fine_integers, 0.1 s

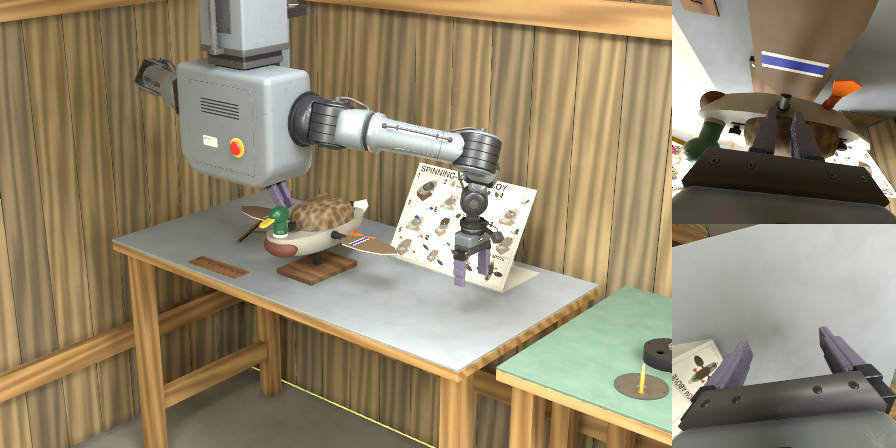R 397 -404 912, 0 0 -100, -100 1 0, 94. L 357 238 980, 0 -56 -83, 100 -1 0, 23. Base. Camera -1676 -1798 1941, 70 63 -34, 67 -75 -1
39717,-40374,91197,22053,-22333,9,9396,35747,23761,98036,18881,18715,-5784,2305,0,0,0

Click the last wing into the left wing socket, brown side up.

39726,-40377,91202,22064,-22338,-8,9396,37091,24905,99772,19233,19082,-5346,2305,1,-6,0
